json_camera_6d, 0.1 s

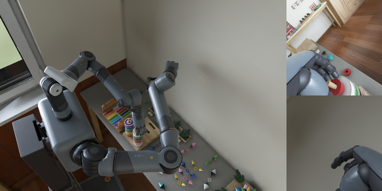R 143 -121 1324, 15 23 96, 26 -95 18, 48, tips 17 2 124, 27 90 125, 6 44 75, -13 40 66. L -36 205 1476, 0 61 79, -33 -75 58, 40, tips 17 -19 123, 26 -74 124, 6 -75 125, -15 -75 121. Camera 1479, -1 -62 -78
{"right": {"position": [0.143, -0.121, 1.324], "rotation": [-0.952, -0.226, 0.205, 0.264, -0.947, 0.185], "gripper": 0.048, "thumb": [0.017, 0.002, 0.124], "index": [0.027, 0.090, 0.125], "middle": [0.006, 0.044, 0.075], "ring": [-0.013, 0.040, 0.066]}, "left": {"position": [-0.036, 0.205, 1.476], "rotation": [-0.945, 0.260, -0.197, -0.326, -0.748, 0.578], "gripper": 0.040, "thumb": [0.017, -0.019, 0.123], "index": [0.026, -0.074, 0.124], "middle": [0.006, -0.075, 0.125], "ring": [-0.015, -0.075, 0.121]}}

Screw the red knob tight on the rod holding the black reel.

{"right": {"position": [0.143, -0.121, 1.324], "rotation": [-0.952, -0.226, 0.206, 0.265, -0.946, 0.184], "gripper": 0.048, "thumb": [0.017, 0.002, 0.124], "index": [0.028, 0.091, 0.125], "middle": [0.006, 0.044, 0.075], "ring": [-0.013, 0.040, 0.067]}, "left": {"position": [-0.036, 0.206, 1.474], "rotation": [-0.770, 0.506, -0.389, -0.638, -0.602, 0.479], "gripper": 0.039, "thumb": [0.017, -0.018, 0.123], "index": [0.026, -0.074, 0.124], "middle": [0.006, -0.075, 0.125], "ring": [-0.015, -0.075, 0.121]}}
